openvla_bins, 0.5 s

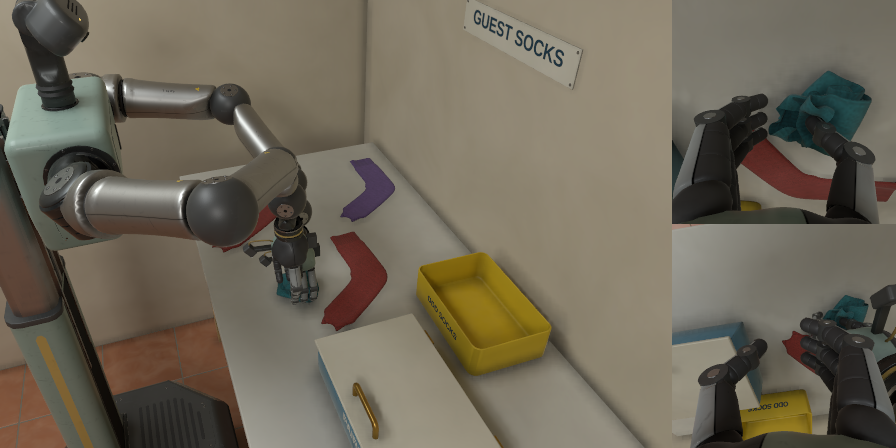R -97 132 1249, 0 77 64, -28 -61 74, 38, tips 0 -29 145, 23 27 146, 0 27 146, -23 27 146. L -90 169 1428, 2 85 53, -27 -51 82, 44, tips 0 35 145, 23 -27 146, 0 -27 147, -23 -27 146. Base. Camera 1017, -1 -81 -58

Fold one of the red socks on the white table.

128 128 128 128 128 128 78 128 128 128 128 128 128 128 128 128 128 128 128 135 131 98 128 128 128 79 128 125 128 128 128 128 128 128 128 128 128 128 128 128 128
